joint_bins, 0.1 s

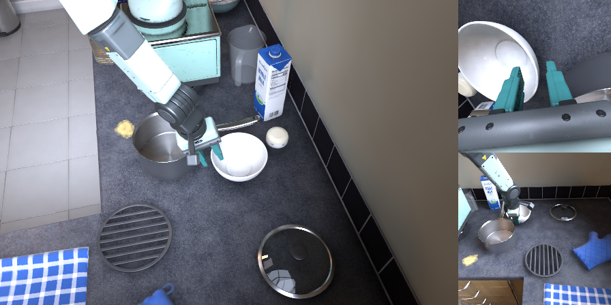R joints 33 56 39 123 -51 17 -138, 387 33 79, 0 31 -95, -1 -95 -31, 34. Camera 975 -74 884, -58 15 -80, 24 97 1

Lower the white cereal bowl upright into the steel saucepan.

125 129 125 127 126 126 130 92
